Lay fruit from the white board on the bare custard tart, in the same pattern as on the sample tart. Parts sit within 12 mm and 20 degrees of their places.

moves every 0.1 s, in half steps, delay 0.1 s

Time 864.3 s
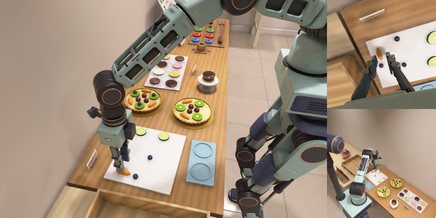C541 R472652364500600501527499596029e541537390

hold
R500502500
hold
R498500501
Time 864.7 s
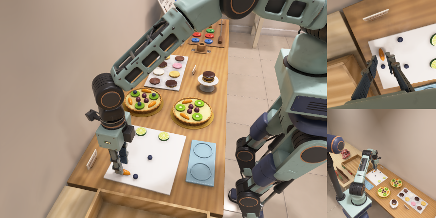C541 R472653364500600500527500596029e541537390

hold
R500508500
R503522500500498500500
R503530500499496498500
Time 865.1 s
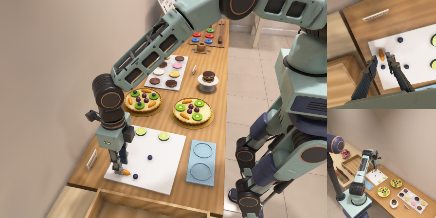C541 R472655364500600500526500597029e541538390

R500526500
R500520500500500500500
R500512500
R500506500
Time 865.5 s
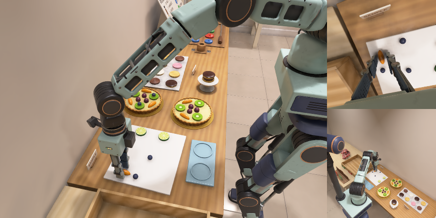C541 R472659364500600500525500597029e540542390

hold
hold
R500500500500500500485
hold
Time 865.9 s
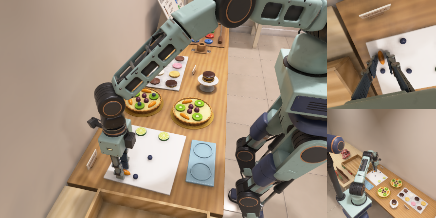C541 R472660364500600500525500597025e540542390

hold
hold
R500498500
R500486500
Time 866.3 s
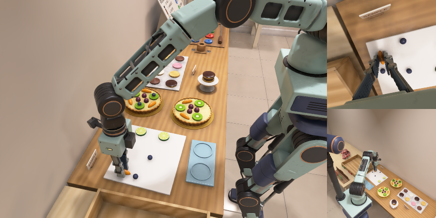C541 R472660364500600500525500597017e540542390

R501472502500502500500
R509458508500510500500
R522450519500520500500
R539452536500528500500
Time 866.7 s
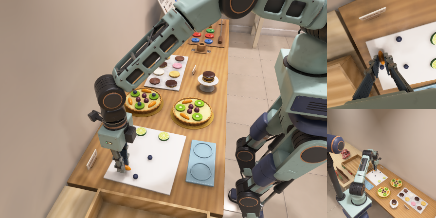C541 R474651366500600500533500595017e542533391

R557464552500534500500
R564478562502536499500
R565488564500536497500
R568496561500536497500
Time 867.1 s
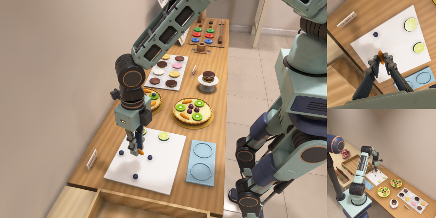C541 R489646380499600499559501581017e549517395

R568500564502536499500
R568500564502534499500
R568498564502534499500
R567498562500536497500
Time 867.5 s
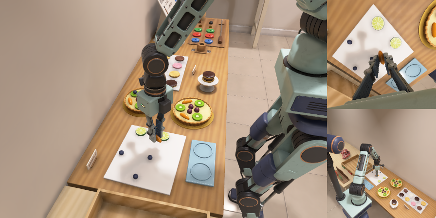C541 R504646394499600500578501563017e555507400

R567500560500536497500
R567500562502534499500
R567500562500534500500
R567500562500536500500
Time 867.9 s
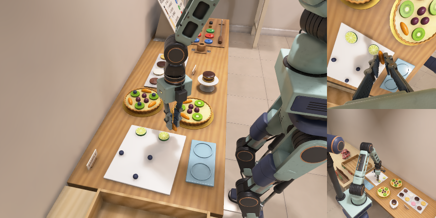C541 R517646406499600499590501543017e559500405

R567502562502536499500
R567502562502534499500
R567502562500534497500
R567504562499534498500
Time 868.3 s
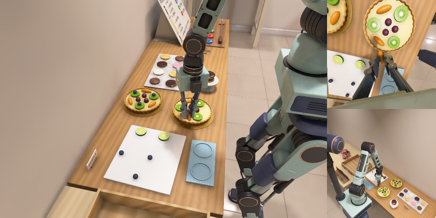C541 R533647421500600499599500514017e563496413

R568506561502536499500
R561508554502536499500
R552510546502534499500
R538510534500528500500
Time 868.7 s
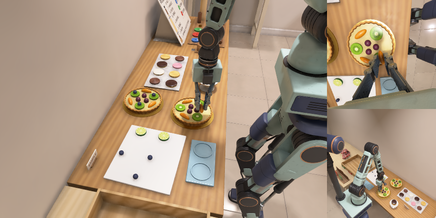C541 R545649433500600500599500488017e564494424

R525506524500522500500
R511504512502512499500
R502502503
hold
